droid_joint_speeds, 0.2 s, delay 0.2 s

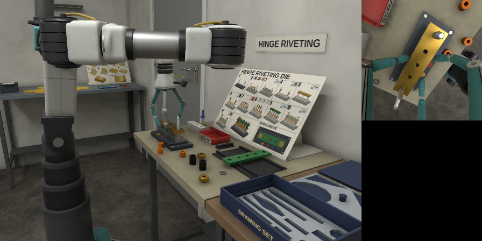R joints 94 31 -90 118 -93 90 85, 389 -22 63, 2 -1 -100, -100 -4 -2, 64, tips 0 -39 199, 33 19 199, -33 19 199. Torso joints 281. Base. Camera 28 -931 356, 40 88 -27, 91 -42 0

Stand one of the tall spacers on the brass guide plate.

[0.29, 0.16, 0.20, 0.03, 0.41, 0.19, -0.12, 0.67, 0.000, 0.031, 0.000, -0.023, -0.014, 0.000, 0.026, -0.014, 0.000, -0.003, 0.000, 0.000, 0.00]
